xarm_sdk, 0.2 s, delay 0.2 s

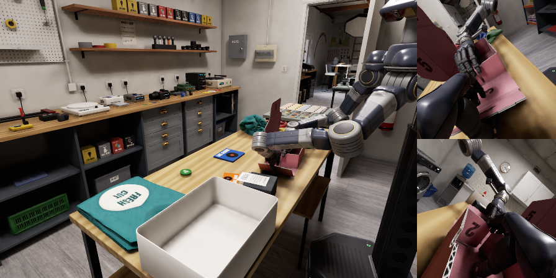R 451 50 843, 11 60 -79, 13 78 61, 73, tips 15 4 124, 21 92 125, 4 92 125, -12 92 122, -28 94 108. L 470 180 836, -16 -19 -97, 9 97 -21, 22, tips 16 -18 107, 17 -67 108, 6 -43 74, -10 -40 66, -21 -39 59. Base. Camera 384 1221 1336, 36 -87 -33, -93 -38 -1
right.set_servo_cartesian([450.9, 49.7, 843.3, 142.1, 0.4, 170.5])
right.set_gripper_position(644)
right.move_thumb(14.8, 3.8, 124.3)
right.move_index(20.9, 91.5, 125.4)
right.move_middle(3.8, 91.7, 125.4)
right.move_ring(-12.4, 91.7, 122.0)
right.move_little(-28.0, 93.7, 107.6)
left.set_servo_cartesian([470.2, 179.7, 836.1, -168.0, -8.2, 173.0])
left.set_gripper_position(198)
left.move_thumb(16.3, -18.0, 106.7)
left.move_index(17.2, -67.4, 107.9)
left.move_middle(5.9, -43.3, 73.9)
left.move_ring(-9.9, -40.0, 66.1)
left.move_little(-20.9, -39.1, 59.4)
base.move(0.0, 0.0, 0.0)

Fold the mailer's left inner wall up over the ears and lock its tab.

right.set_servo_cartesian([451.1, 49.6, 834.6, 142.3, 0.1, 170.5])
right.set_gripper_position(781)
right.move_thumb(14.0, -11.6, 121.5)
right.move_index(20.9, 91.2, 125.5)
right.move_middle(3.6, 91.9, 125.4)
right.move_ring(-12.4, 92.7, 121.1)
right.move_little(-28.7, 90.0, 109.0)
left.set_servo_cartesian([469.9, 173.6, 844.5, -168.0, -8.3, 173.0])
left.set_gripper_position(168)
left.move_thumb(16.2, -17.5, 106.6)
left.move_index(18.0, -59.5, 107.9)
left.move_middle(5.9, -43.3, 74.0)
left.move_ring(-10.0, -40.2, 66.0)
left.move_little(-20.6, -39.2, 59.5)
